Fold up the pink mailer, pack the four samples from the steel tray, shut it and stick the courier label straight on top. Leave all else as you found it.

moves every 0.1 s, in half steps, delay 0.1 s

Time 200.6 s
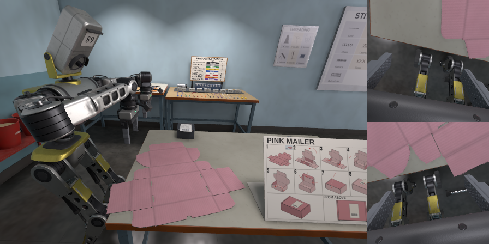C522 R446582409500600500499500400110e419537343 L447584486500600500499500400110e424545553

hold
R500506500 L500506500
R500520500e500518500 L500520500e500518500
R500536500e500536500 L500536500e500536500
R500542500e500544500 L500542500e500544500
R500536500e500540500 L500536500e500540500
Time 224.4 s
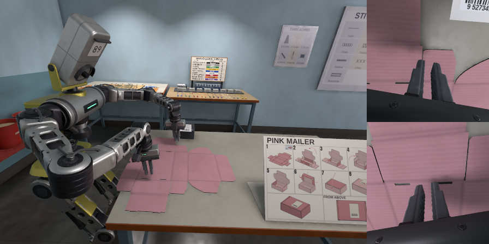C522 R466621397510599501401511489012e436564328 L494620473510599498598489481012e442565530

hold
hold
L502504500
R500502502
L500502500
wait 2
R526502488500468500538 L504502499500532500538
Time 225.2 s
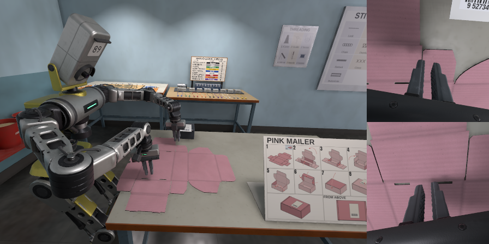C522 R466621397510599501401511489012e436564328 L494621473510599498598489481012e442565530

R551504479500436500500 L510502498500562502500
R558504475498424500500 L511504496500574502500
R558502475498424500500e502486500 L511504496500576500500
R558502475500424500500 L509504496500574500500
R558502475500424500500 L511504496502574500500
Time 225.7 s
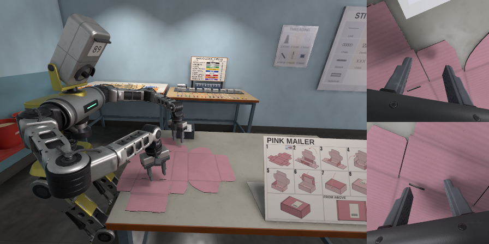C522 R477622392508600505420510441050e436563327 L496622473508600493576490436050e443565529

R558504475500424500500 L511504496502576500500
R559504477498424500500 L511504496500576502500
R559504477498424500500 L512502498500574502500
R555504478500428500500 L509502496500570500500
R534502485500454498500 L506502499500544500500
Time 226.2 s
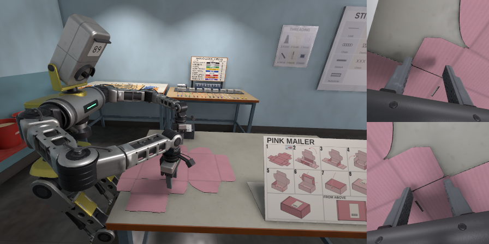C522 R493622386502600509477509403050e440562332 L499622471501600491517491402050e445565525

hold
hold
R500500500500500500500
hold
hold
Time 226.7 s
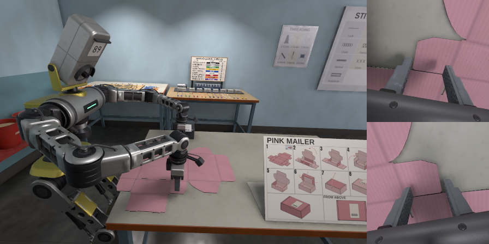C522 R498623384500600509497509400050e441562334 L500623471499600491497491400050e446565523

hold
R498506500 L498504500
R496510501 L496510501
R496512501 L496512501
R496510501 L498512500
R496510501 L498510500
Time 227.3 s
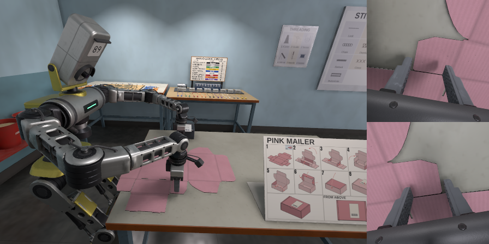C522 R497624384500600509497509400050e441563334 L499624471499600491498491400050e445566524

R498510500 L498510500
R498512500 L496512501
R498512500 L496512501
R497512503 L498512502
R496510501 L498512502
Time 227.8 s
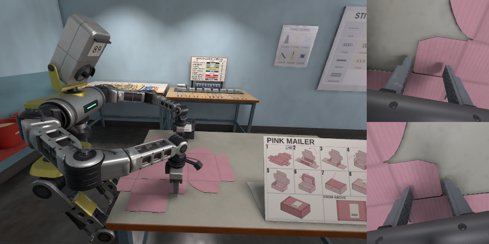C522 R496627384500600509497509400050e441565334 L499627472499600491498491400050e445567524

R498512500 L498512500
R500512500 L500510500
R500512500 L500510500
R500510500 L500512500
R500510500 L500512500
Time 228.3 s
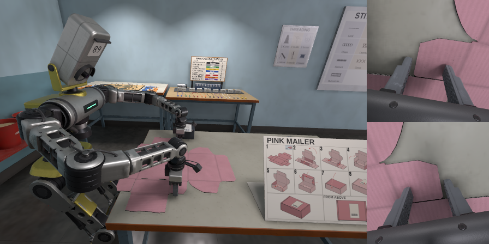C522 R496630384500600509497509400050e441566334 L498630472499600491498491400050e445568524

R500500500 L500500500
hold
hold
hold
hold
hold
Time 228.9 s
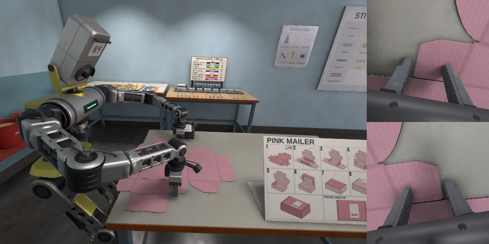C522 R496631384500600509497509400050e441566334 L498631472499600491498491400050e445569524

L500500498
R501502506 L498502492502502500500
R501502512 L497502486
R499502516 L498502482500500498500
R499502516 L499502486
L499502486
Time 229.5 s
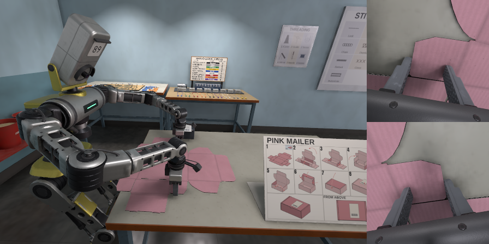C522 R496631386500600508497508400052e441566335 L498631470500600492497492400051e445569523

R499500515 L499500488
R499494515 L499496488
R499488515 L499488488
R501480516 L499478486
R500472518 L499472484
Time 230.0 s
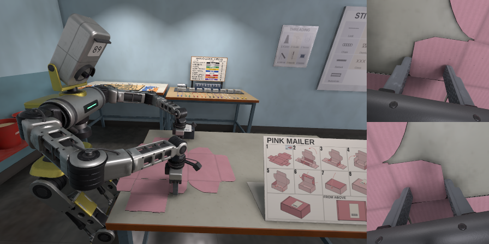C522 R496630386500600507497507400052e442566336 L498630470500600493498493400052e446568523

R499466523510500500500 L500466480490502500500
R500462527516498499493 L499462474484502501493
R501460533522498499500 L498458470478502501500
R502460536526498499489 L498460464474502501489
R501468545531500500500 L497468456472500502500
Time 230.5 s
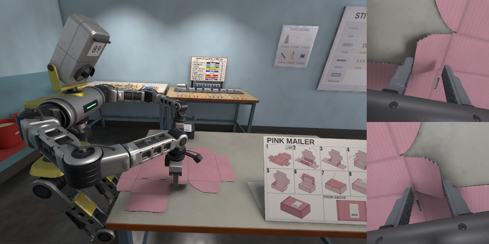C522 R496619389501599516496516401042e441563334 L498619467500599484497484401042e445565524

R502478549531500500495 L498478451470498502495
R503486551527504502500 L497488449472496504500
R503498553523508503500 L499498447477492505500
R503512554519508504500 L499512445481492506500
R503524553513506503500 L499526449487494505500
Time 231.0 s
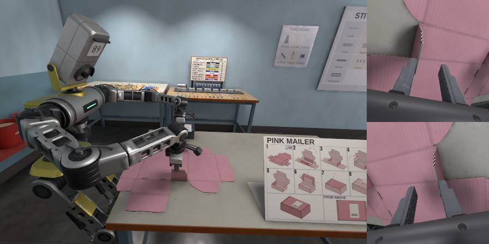C522 R497611400502593537492537407036e441563334 L498611455500593463501463407036e445566524

R502538547509504504500 L499540455493494504500
R502548538507504503500 L498550464495494505500
R503532534508504500500 L501530465492496502500
R500528529506504501500 L500526471492496502500
R501532524506504501500 L501530477492496502500
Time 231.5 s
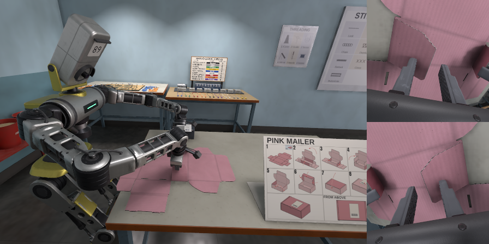C522 R497619411501590544488544411037e443569339 L498619444499590456507457410037e447571519

R502530518506504501500 L501530484494496501500
R501528512 L499530486
R500526510 L500526490
R501520506 L499518494
R500504500 L500504502
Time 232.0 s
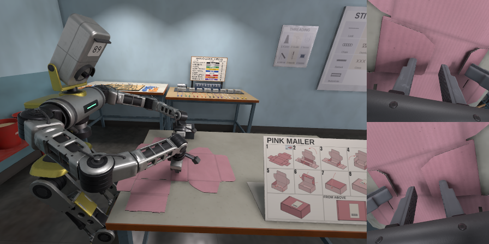C522 R497626415502589547486546412037e443573341 L498626441499589454509454412037e447575517

R499470486491494498500 L499472515508506498500
R497432468481488496514 L499434533520512496514
R496414452474488495500 L500412549527512492500
R491422440471490498500 L496420560529510494500
R480442437471492500500 L483442565528508498500
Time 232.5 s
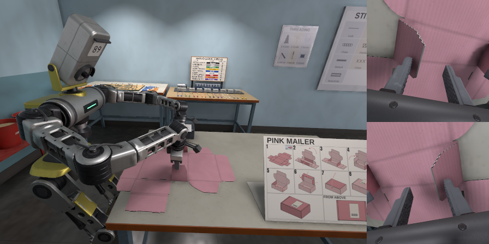C522 R497613407501594533493533406050e444565339 L497612448500595467501467405050e448567518

R464464436473494500500 L467466566526506499500
R440492439478496501500e470478453 L446492563522504499500
R423512447482498502500e460490445 L429512558516502501500
R415524455486500501500e458496448 L419524552513500501500
R412532461488500502500 L415532545510500500500e458504554
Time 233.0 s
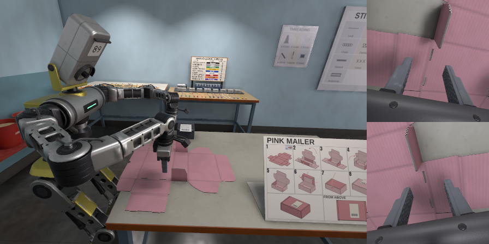C522 R482608391501599513497513401050e438557330 L484608465500599487497487401050e443560529

R413538474494500501500 L413540531506500501500
R411544486 L412544519
R409552495 L411550513
R409550497 L410550509
R409550497 L410552509
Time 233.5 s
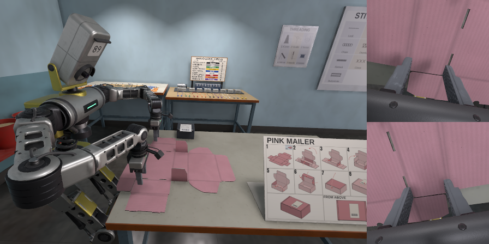C522 R458620386501600509497509400050e426560318 L460620472500600491497491400050e431563542

R418546497 L416548508
R449530499 L448528505
L482510502
R498502500 L500502500
hold
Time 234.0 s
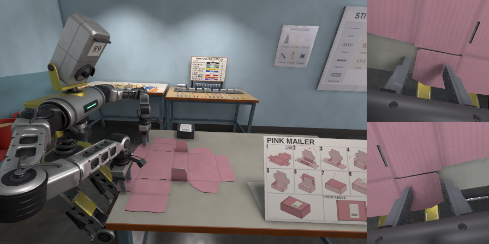C522 R444627386501600509497509400050e419564313 L446628473500600491497491400050e424567547

hold
hold
hold
L502498500
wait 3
R500512500 L500514500
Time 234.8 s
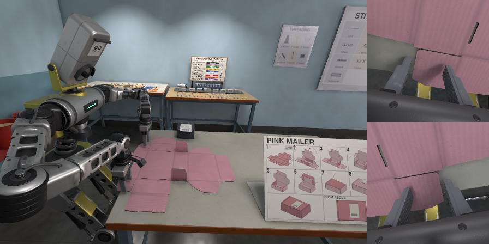C522 R444627386500600509497509400050e419564313 L446627473500600491497491400050e424567547

R500524502 L500524498
R501520506 L499520494
R501508512 L499508488
R501502516 L499502486
R501502516 L499502486
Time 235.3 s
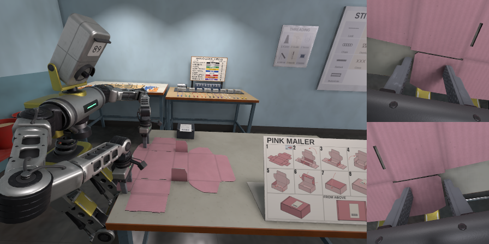C522 R444631387500600509497509400051e421566315 L446631472500600491497491400050e425569546

R501500514502500500500
L499500488
R501494512 L499494488
R501488514 L499488488
R499480515 L497480486
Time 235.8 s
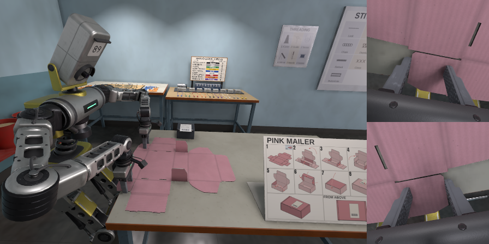C522 R444631387500600506497506400053e423566316 L446631471500600493497493400053e427569544

R499472516 L497474484
R500466520512500499500 L498466480490500500500
R501462524518498500492 L499462476484500499492e497482505
R500460531524498499500 L498460470478502501500
R500460537528500498492 L498460462469502500490
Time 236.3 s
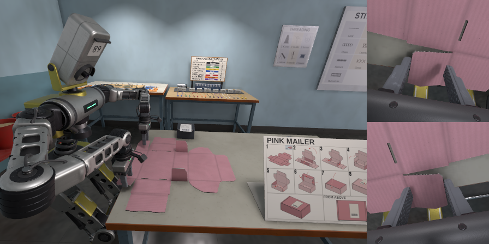C522 R444623389500599510497510401048e422563315 L446623470500600491498491400050e427566545

R501466543531500500500 L499468455467500501500
R502476547531500500495 L498478451468500503494
R503486551529504502500 L499486447470496504500
R503496553526510505500 L499498445475490505500
R503510554519510504500 L499512445481490506500
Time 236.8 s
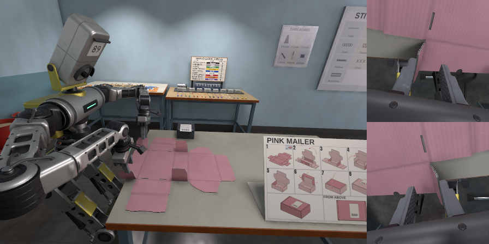C522 R444612398501595531496531405037e419561313 L446612461500595469498469405037e425564547

R503524553513506503500e527516519 L499524449487494505500
R502536547511504504500e525520521 L499538455491496504500
R502548536507504503500e521526520 L500548463493496504500
R501532535508504500500 L501530465492496502500
R500528529508504500500 L500526471492494502500
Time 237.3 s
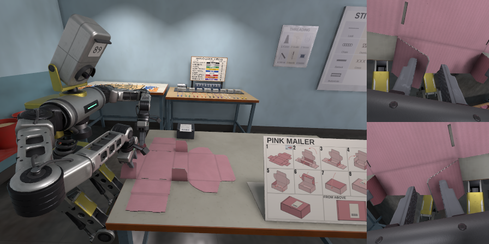C522 R445617410501591542489541410037e426566318 L446617449498591459505459409036e430569542

R503530522508504500500 L499530476492496502500
R502530518506504501500 L500530482494496501500
R501528514 L499528488496498501500
R500526510 L500526492
R501518506 L499518494
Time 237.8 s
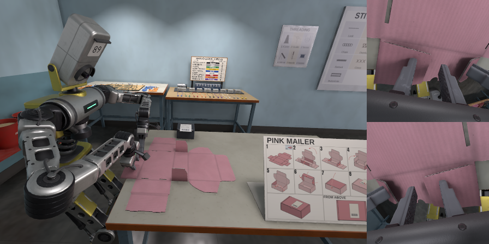C522 R445625416501588547486546412037e427571321 L446625443499589454509454412036e431575539

R500504498 L500504500502500500500
R499468484491494498500 L499468516510506498500
R496426464479488496514 L499428535519512494514e513444505
R497408446471486496500 L499410553527514492500
R498418431467488497500 L502418567532512495500
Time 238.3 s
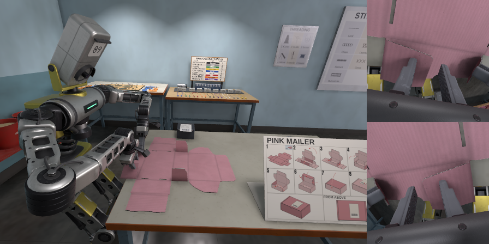C522 R445619413501592540490540409045e429567321 L446619446499592460504460408036e433570539

R505444419471492498500 L513442581530508498500
R515470409476496501500 L521468592526504499500
R526494400480498502500 L531494598520502500500
R536512398484498501500e447490462 L541512598516502501500
R540526401486500501500 L545526595514500499500
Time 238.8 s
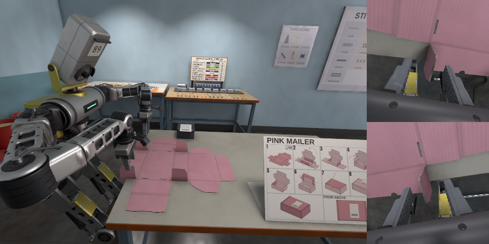C522 R448606391500599517497517402050e422557314 L450606468500599483497483401050e428559545

R544534409487500499500 L549534588512500499500
R549548424492500500500 L555548574
R557562439 L561562558
R563572448 L565572547
R560572455 L564572540e512512491
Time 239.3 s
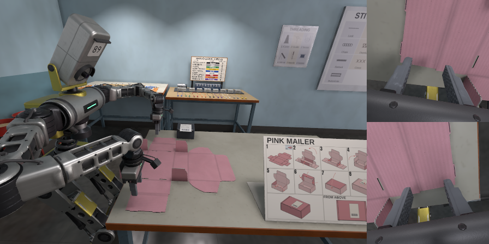C522 R461618369500600509497509400050e414559310 L464617489499600491497491400050e419562551

R537546474 L540546524e512504491
R512516491 Le503502497
hold
hold
hold
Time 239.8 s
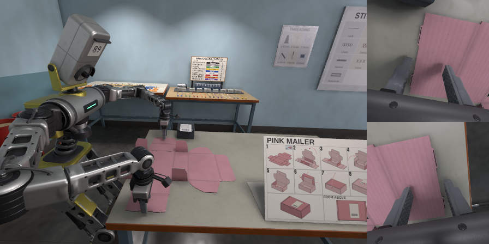C522 R469627362500600509497509400050e415562311 L473627495500600491497491400050e421564550

hold
R500498502
R500496502 L500498498
hold
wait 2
R500514500 L500514500
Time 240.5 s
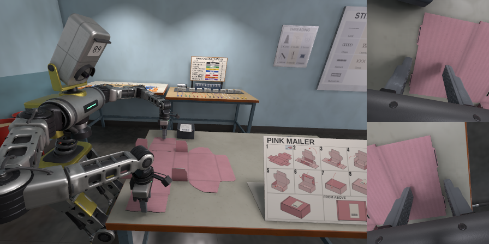C522 R469627363500600509497509400050e415562311 L473627495500600491497491400050e421564550

R500524502 L500524498
R501520506 L501520494
R500508510 L500508490
R501502512 L499502488
R501500512 L499500488
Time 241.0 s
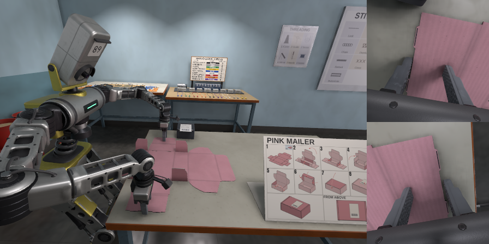C522 R469631364500600509497509400050e416563311 L473631494500600491497491400050e422565549

R500494510 L500494490
R501486512 L500488490
R501476512508500498500 L499476488492500500500
R501468514514500499500 L499468486486500501500
R500460518524498499500 L498460480478502501500
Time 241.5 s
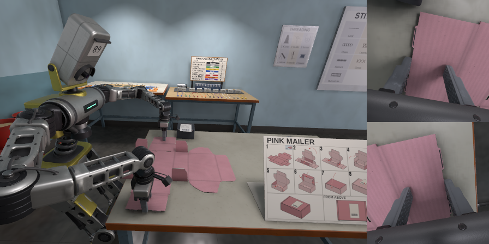C522 R469628364500600508496508400052e417563312 L473628493500600491498491400052e422565549

R501458522531498500500 L499456476469502500500
R502460518531502500500 L500458482469498500500
R501464516527504500500 L501466487474496501500
R500484490512502499500 L501486512
R498508462498498498500 L500506537502502500500
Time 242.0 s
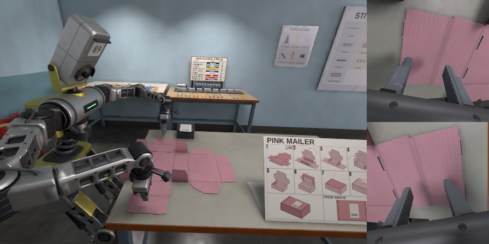C522 R469618369501595532496532405050e411561309 L473618488499595469498469405050e418563552

R498534462488496501500 L500534537512504499500
R499552478484498501500 L501554522516502499500
R501554496e511508506 L501554506
R499542506e509504504 L501540494504500499500
R501522512 L499522486
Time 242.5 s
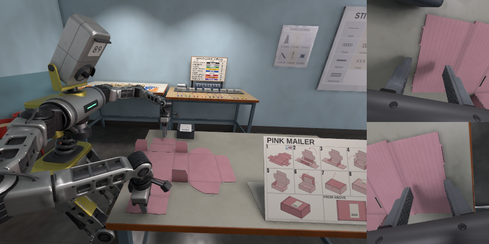C522 R469627363500597525497525403050e411562308 L473627495500597475497475403050e416565552

R501504516 L500506482498500500500
R501488516510502500500 L501486485488498502500
R501474512522506499496 L500472492480494502496
R501466512521506502500 L499464488482494502500
R502466518513504501492 L500466482488496502491
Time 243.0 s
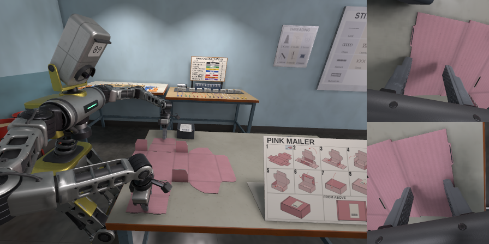C522 R469626366501595532495532405046e410562308 L473626491499595468499468405047e416566552

R501470524498498500500 L499470478500500500500
R499476525487494499488 L497476476514506497488
R500484527479494498500 L499484474522508497500
R500492527473496500484 L500492471526504499484e544488474
R501494522471500500500 L499496478528500498500
